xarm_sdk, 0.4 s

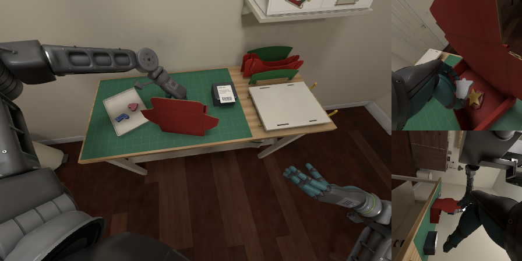R 441 -246 159, 58 72 -37, -66 69 31, 96, tips 15 -12 123, 21 106 124, 4 106 125, -13 107 122. L 508 270 115, 2 0 -100, -14 99 0, 38, tips 15 -15 124, 24 -81 125, 6 -54 125, -10 -43 58. Base. Camera 215 29 610, 39 20 -90, 46 -89 0
right.set_servo_cartesian([440.6, -245.8, 158.5, 140.8, 61.1, -172.0])
right.set_gripper_position(850)
right.move_thumb(15.0, -12.0, 123.1)
right.move_index(21.1, 105.7, 124.2)
right.move_middle(4.0, 106.4, 125.3)
right.move_ring(-12.5, 106.7, 121.6)
left.set_servo_cartesian([508.4, 269.8, 114.6, -180.0, 1.0, -171.9])
left.set_gripper_position(334)
left.move_thumb(15.1, -14.5, 124.4)
left.move_index(23.8, -80.8, 125.2)
left.move_middle(5.9, -53.7, 124.9)
left.move_ring(-10.4, -42.7, 58.0)
base.move(0.0, 0.0, 0.0)

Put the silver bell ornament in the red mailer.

right.set_servo_cartesian([440.7, -245.9, 158.5, 140.8, 61.1, -172.0])
right.move_ring(-12.6, 106.7, 121.6)
left.set_servo_cartesian([508.5, 269.6, 78.8, -179.9, 1.0, -171.8])
left.set_gripper_position(203)
left.move_thumb(15.1, -22.4, 123.5)
left.move_index(23.0, -74.4, 125.1)
left.move_middle(5.9, -52.7, 124.4)
left.move_ring(-10.4, -42.7, 58.1)
